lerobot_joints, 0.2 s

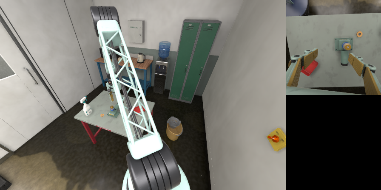R joints 46 52 100 0 29 53, 578 -578 205, -1 0 -100, 99 -16 -1, 123. Torso joints 218. Camera 10 130 981, 28 -73 -62, -93 -36 0
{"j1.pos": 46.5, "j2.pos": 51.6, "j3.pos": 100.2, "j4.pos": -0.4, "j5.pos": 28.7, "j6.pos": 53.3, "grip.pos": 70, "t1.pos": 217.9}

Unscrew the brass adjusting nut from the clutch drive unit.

{"j1.pos": 43.7, "j2.pos": 54.4, "j3.pos": 96.0, "j4.pos": 0.2, "j5.pos": 29.4, "j6.pos": 59.5, "grip.pos": 47, "t1.pos": 217.8}
